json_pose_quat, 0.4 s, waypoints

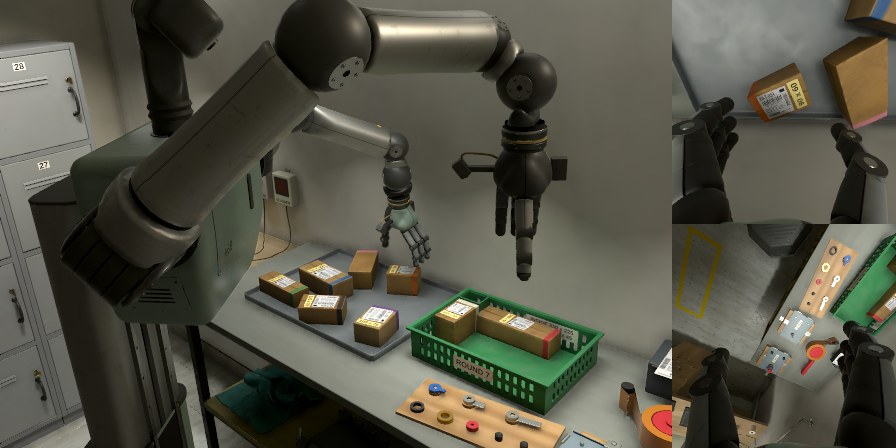R 560 0 477, 0 0 -100, 0 100 0, 126, tips 0 -75 145, 23 74 147, 0 74 147, -23 74 147. L 317 740 130, 2 18 -98, -81 58 8, 111, tips 0 66 145, 23 -64 147, 0 -63 147, -23 -64 147. Base. Camera 479 -877 869, -19 91 -37, 98 18 -7
{"right": {"position": [0.560, 0.000, 0.477], "rotation": [0.001, 0.000, -1.000, 0.001], "gripper": 0.126, "thumb": [0.000, -0.075, 0.145], "index": [0.023, 0.074, 0.147], "middle": [0.000, 0.074, 0.147], "ring": [-0.023, 0.074, 0.147]}, "left": {"position": [0.317, 0.740, 0.130], "rotation": [0.051, -0.454, 0.886, 0.074], "gripper": 0.111, "thumb": [0.000, 0.066, 0.145], "index": [0.023, -0.064, 0.147], "middle": [0.000, -0.063, 0.147], "ring": [-0.023, -0.064, 0.147]}, "base": [0.000, 0.000, 0.000]}

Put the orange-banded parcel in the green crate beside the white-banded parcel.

{"right": {"rotation": [0.000, 0.000, -1.000, 0.001]}, "left": {"position": [0.317, 0.741, 0.117], "rotation": [0.013, -0.646, 0.763, 0.006], "gripper": 0.112, "middle": [0.000, -0.064, 0.147]}}
